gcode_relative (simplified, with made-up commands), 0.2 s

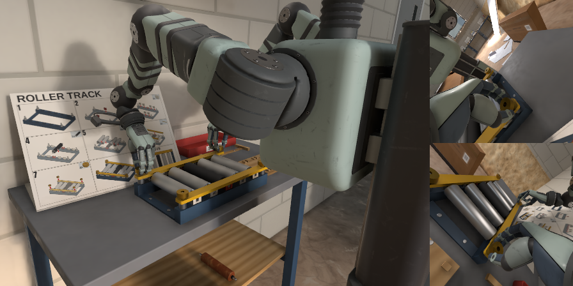R 474 -155 74, -2 0 -100, 1 100 0, 19, tips 13 23 104, 20 54 105, 5 55 105, -8 34 49. L 477 143 75, -1 0 -100, 100 -4 -1, 19, tips 13 -23 104, 21 -55 105, 5 -54 105, -8 -34 49. Base. Camera -173 524 375, 67 -68 -29, -71 -71 2

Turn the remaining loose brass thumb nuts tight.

T1 G91 G1 X0.0 Y-0.3 Z0.0 A-0.4 B-0.1 C-24.0 S4.2
T1 M100 (thumb) -0.4 -3.5 1.6
T1 M100 (index) 0.9 2.1 1.1
T1 M100 (middle) 0.1 1.5 0.5
T1 M100 (ring) 0.0 1.0 -0.9
T2 G91 G1 X-0.3 Y0.1 Z0.4 A0.0 B0.1 C-2.6 S4.1
T2 M100 (thumb) -0.1 3.7 2.6
T2 M100 (index) -0.3 -1.0 0.5
T2 M100 (middle) -0.5 -0.9 1.1
